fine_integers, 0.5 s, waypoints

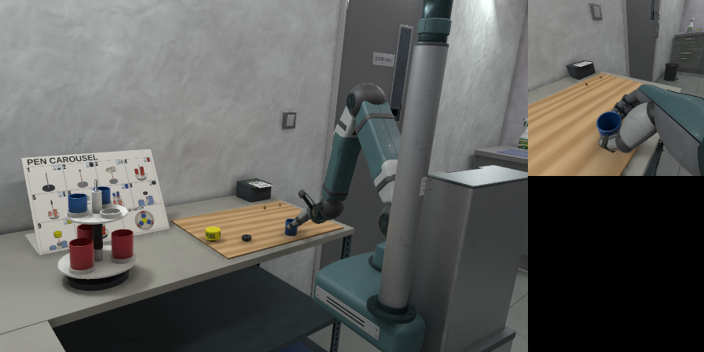R 605 -119 47, 65 36 -67, 49 -87 0, 41, tips 15 16 124, 21 72 125, 4 70 126. Camera -502 788 564, 80 -55 -24, -55 -83 7
60451,-11939,4697,-26085,-6775,-11607,4061,1536,1567,12438,2101,7243,12505,394,7014,12602

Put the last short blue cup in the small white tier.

60431,-11216,7221,-26179,-6627,-11655,2428,1533,2420,12315,2111,6807,12410,395,6936,12511
